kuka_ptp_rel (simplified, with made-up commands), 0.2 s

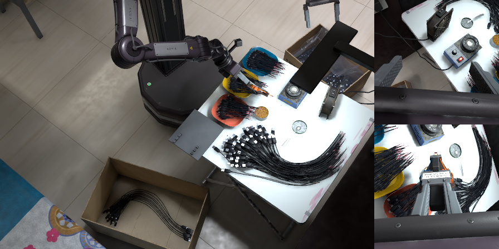R joints 69 41 -110 107 -19 -37 -136, 478 -43 231, 50 34 -80, 87 -15 48, 21. L joints -7 44 12 96 -58 -16 -139, 522 357 282, 60 -34 -72, -49 -87 0, 110. Torso joints 745. Base. Camera 1133 -769 1794, -38 24 -89, 65 75 -7

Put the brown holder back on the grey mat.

R: PTP_REL {A1 -3.75, A2 7.56, A3 -3.88, A4 2.79, A5 14.97, A6 1.81, A7 -5.57}
R: GRIP(0.0)
